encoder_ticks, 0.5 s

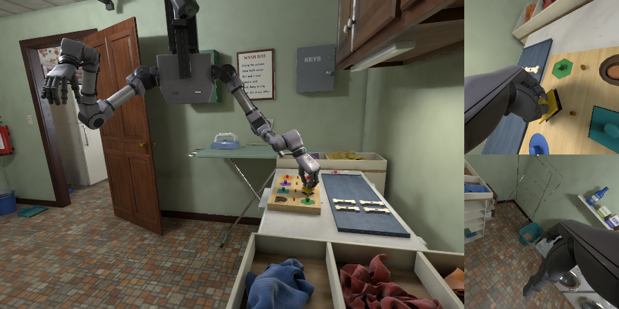R joints 36 42 127 48 -115 26, 486 -386 488, 0 0 -100, 100 0 0, 96, tips 15 -12 123, 26 105 124, 5 106 125, -16 106 122, -40 102 103. L joints -1 30 84 9 -59 28, 444 534 72, -13 8 -99, -89 -45 8, 7, tips 15 -36 123, 21 -58 125, 5 -58 124, -12 -43 56, -28 -39 51. Torso joints 792. Base. Camera 1419 128 460, -97 7 -22, 8 100 -5
2455,2525,3491,2590,736,2347,96,15,-12,123,26,105,124,5,106,125,-16,106,122,-40,102,103,2042,2392,3009,2150,1381,2365,7,15,-36,123,21,-58,125,5,-58,124,-12,-43,56,-28,-39,51,792,0,0,2048

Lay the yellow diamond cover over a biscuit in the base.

2455,2525,3491,2590,736,2347,96,15,-12,123,26,105,124,5,106,125,-16,106,122,-40,102,103,2038,2387,2997,2151,1410,2350,0,18,-58,114,20,-45,120,5,-46,118,-12,-43,56,-27,-39,52,792,0,0,2048
